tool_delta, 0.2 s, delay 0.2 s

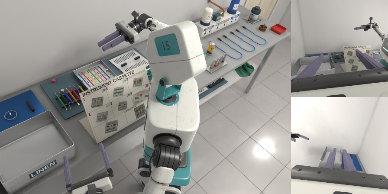R -118 767 1017, -76 23 -60, -62 1 79, 27. L -134 896 516, -34 7 94, 91 -22 34, 128. Base. Camera 2093, 8 73 68, 99 -11 0

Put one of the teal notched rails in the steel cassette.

R443528424501486500488 L500500500500500500500 B500500500
